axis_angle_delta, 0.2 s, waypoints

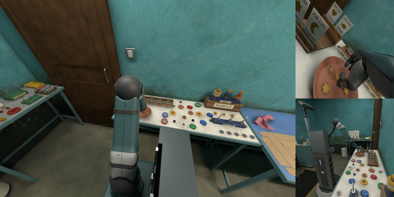R 120 -552 826, -5 -20 -98, 18 -96 19, 12, tips 17 27 107, 18 66 107, 7 43 74. Base. Head -79 39. Camera -44 89 1497, 14 -76 -63, -98 -19 0

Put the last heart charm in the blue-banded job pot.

position: -0.7 0.9 -0.1; rotation: 0.90 0.38 0.21 7.3; gripper: 1.2; thumb: 0.0 0.0 0.0; index: 0.0 0.0 0.0
base: 0.0 0.0 0.0
head: 0.1 0.0
